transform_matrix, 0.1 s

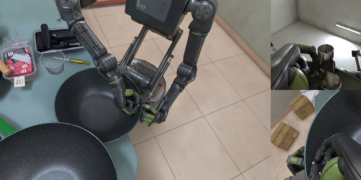R 487 179 82, -37 78 -50, 91 18 -38, 0, tips 18 34 106, 19 56 108, 7 44 67, -10 41 60, -22 40 54. L 490 178 85, 34 -82 47, -46 -58 -68, 0, tips 9 -37 106, 26 -54 108, 7 -45 77, -9 -40 69, -21 -39 62. Camera 849 244 750, -53 -15 -83, -48 86 16
right matrix: 0.205 0.906 -0.369 0.487 0.598 0.182 0.780 0.179 0.775 -0.381 -0.505 0.082; gripper: 0.000; thumb: 0.018 0.034 0.106; index: 0.019 0.056 0.108; middle: 0.007 0.044 0.067; ring: -0.010 0.041 0.060; little: -0.022 0.040 0.054
left matrix: -0.823 -0.455 0.340 0.490 -0.017 -0.579 -0.815 0.178 0.568 -0.676 0.469 0.085; gripper: 0.000; thumb: 0.009 -0.037 0.106; index: 0.026 -0.054 0.108; middle: 0.007 -0.045 0.077; ring: -0.009 -0.040 0.069; little: -0.021 -0.039 0.062

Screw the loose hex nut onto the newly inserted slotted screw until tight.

right matrix: 0.205 0.907 -0.369 0.487 0.598 0.182 0.780 0.179 0.774 -0.381 -0.505 0.082; thumb: 0.018 0.037 0.105; index: 0.019 0.053 0.106; little: -0.021 0.040 0.055
left matrix: -0.823 -0.455 0.340 0.490 -0.017 -0.580 -0.815 0.178 0.568 -0.676 0.469 0.085; gripper: 0.002; thumb: 0.011 -0.034 0.106; index: 0.025 -0.058 0.108
